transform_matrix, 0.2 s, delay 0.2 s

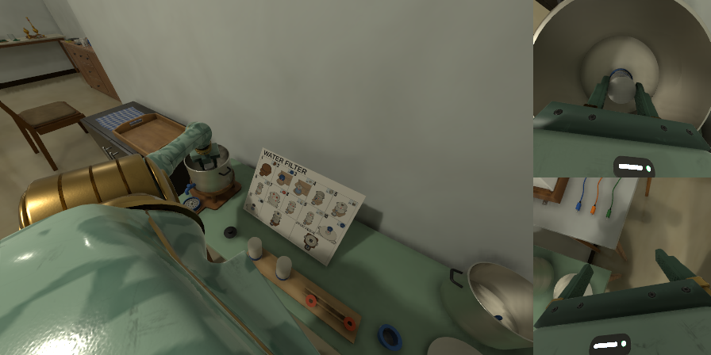R 336 -511 248, 42 -43 -80, -71 -70 1, 110. L 295 740 160, 10 24 -97, 94 -34 1, 44. Base. Head 52 44. Camera 93 65 731, 44 56 -70, 79 -62 0
right matrix: 0.566 -0.710 0.419 0.336 -0.565 -0.705 -0.430 -0.511 0.601 0.007 -0.800 0.248; gripper: 0.110
left matrix: 0.327 0.940 0.099 0.295 0.909 -0.342 0.239 0.740 0.258 0.012 -0.966 0.160; gripper: 0.044
base: 0.000 0.000 0.000
head: 0.905 0.776

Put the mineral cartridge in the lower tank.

right matrix: 0.566 -0.710 0.420 0.336 -0.565 -0.705 -0.430 -0.512 0.600 0.006 -0.800 0.248
left matrix: 0.326 0.940 0.101 0.296 0.909 -0.341 0.241 0.741 0.261 0.014 -0.965 0.152; gripper: 0.034
